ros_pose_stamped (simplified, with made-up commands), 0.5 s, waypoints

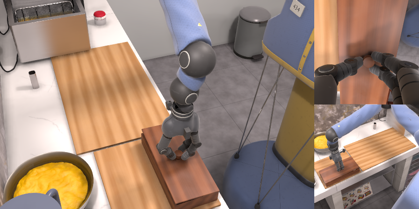R 733 131 97, 0 -6 -100, -99 11 0, 13, tips 0 -17 176, 15 19 178, -15 17 178. Base. Camera 1139 753 958, -35 -66 -67, -88 47 0
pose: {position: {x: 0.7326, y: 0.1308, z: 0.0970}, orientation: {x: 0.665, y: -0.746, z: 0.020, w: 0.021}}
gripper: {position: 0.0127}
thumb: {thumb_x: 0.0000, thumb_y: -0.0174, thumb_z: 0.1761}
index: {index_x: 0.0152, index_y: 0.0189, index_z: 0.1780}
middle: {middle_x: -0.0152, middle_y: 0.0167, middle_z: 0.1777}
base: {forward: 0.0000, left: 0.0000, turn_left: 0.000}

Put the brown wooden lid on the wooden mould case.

pose: {position: {x: 0.7354, y: 0.1292, z: 0.0869}, orientation: {x: 0.664, y: -0.747, z: -0.012, w: 0.030}}
gripper: {position: 0.0000}
thumb: {thumb_x: 0.0000, thumb_y: 0.0050, thumb_z: 0.1657}
index: {index_x: 0.0152, index_y: -0.0003, index_z: 0.1706}
middle: {middle_x: -0.0152, middle_y: -0.0004, middle_z: 0.1708}
